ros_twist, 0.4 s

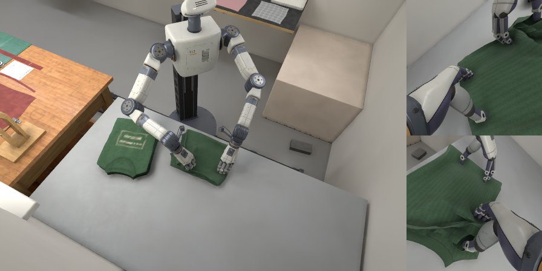R 587 -273 34, -22 -8 -97, 73 65 -22, 71, tips 15 4 124, 21 90 125, 4 90 125, -13 90 122, -28 91 108. L 679 -75 20, -6 -7 -100, -66 75 -1, 96, tips 16 8 122, 21 -106 124, 4 -107 125, -12 -107 122, -28 -103 103. Base. Camera 1209 -477 1299, -49 24 -84, 39 92 4

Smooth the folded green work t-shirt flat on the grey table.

right_twist: {linear: {x: -0.037, y: -0.038, z: 0.000}, angular: {x: 0.00, y: 0.00, z: 0.00}}
right_gripper: {position: 0.069}
right_thumb: {thumb_x: 0.000, thumb_y: 0.000, thumb_z: 0.000}
right_index: {index_x: 0.000, index_y: 0.000, index_z: 0.000}
right_middle: {middle_x: 0.003, middle_y: -0.003, middle_z: 0.000}
right_ring: {ring_x: 0.000, ring_y: 0.000, ring_z: 0.000}
right_little: {little_x: 0.000, little_y: 0.000, little_z: 0.000}
left_twist: {linear: {x: 0.000, y: 0.000, z: 0.000}, angular: {x: 0.00, y: 0.00, z: 0.00}}
left_gripper: {position: 0.096}
left_thumb: {thumb_x: 0.000, thumb_y: 0.000, thumb_z: 0.000}
left_index: {index_x: 0.000, index_y: 0.000, index_z: 0.000}
left_middle: {middle_x: 0.002, middle_y: 0.000, middle_z: 0.001}
left_ring: {ring_x: 0.000, ring_y: 0.000, ring_z: -0.003}
left_little: {little_x: 0.000, little_y: 0.000, little_z: 0.000}
cmd_vel: {linear: {x: 0.000, y: 0.000}, angular: {z: 0.000}}
